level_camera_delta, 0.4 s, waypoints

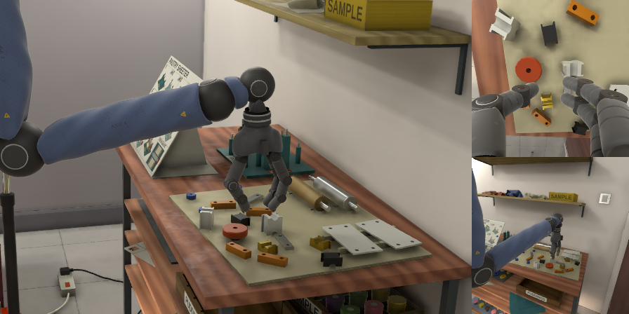R 70 605 1590, 5 100 0, 94 -5 34, 37, tips 0 -30 176, 15 29 178, -15 29 178. Base. Camera 1464, 1 30 95, 100 -4 0

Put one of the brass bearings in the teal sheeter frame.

R519521442499502505500t500500500i500500500m500500500 B500500500
